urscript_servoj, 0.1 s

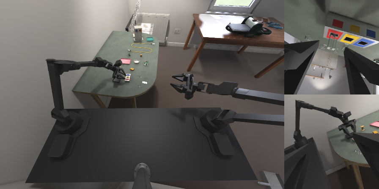R joints 38 -31 155 130 43 45, 244 -190 1067, 34 94 -5, 93 -35 -9, 66. L joints 21 36 89 57 57 -107, 484 151 861, -7 -73 -68, 100 -8 -2, 40. Camera -136 -1 1494, 55 -1 -83, -1 -100 0
servoj([0.6620, -0.5358, 2.7116, 2.2618, 0.7563, 0.7787]) # right
rq_move(0) # right
servoj([0.3711, 0.6197, 1.5520, 1.0013, 0.9873, -1.8646]) # left
rq_move(101) # left

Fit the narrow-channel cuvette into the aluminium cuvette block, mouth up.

servoj([0.3401, 0.5544, 1.5521, 0.9341, 1.0356, -1.7855]) # left
rq_move(102) # left
